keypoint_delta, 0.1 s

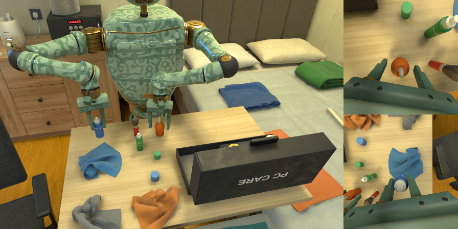R -287 647 802, 9 97 -24, -93 0 -37, 33. L -56 762 944, -3 97 -26, -99 0 13, 71. Base. Camera 811, 0 59 81, 100 0 0

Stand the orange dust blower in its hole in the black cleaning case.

R500500500496500498504500502 L500500501504499499495499500 B500500500
